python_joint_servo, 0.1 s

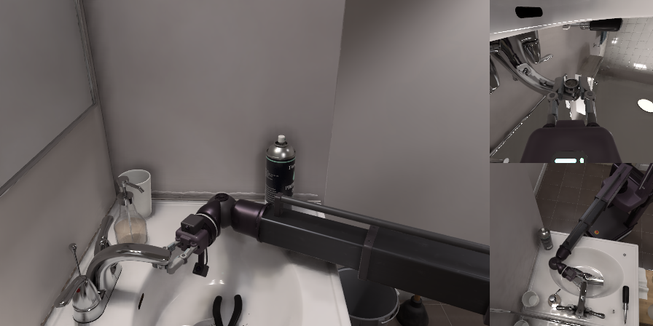R joints -21 188 185 -89 87 90, 784 494 925, -31 95 1, -95 -31 0, 22. Torso joints 423. Camera 272 774 1423, 65 -60 -46, -68 -73 0
arm.servo_j([-0.371, 0.188, 0.185, -1.561, 1.518, 1.573])
arm.gripper.move(0.022)
torso.move(0.423)

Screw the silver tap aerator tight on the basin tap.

arm.servo_j([-0.374, 0.208, 0.205, -1.561, 1.724, 1.575])
arm.gripper.move(0.000)
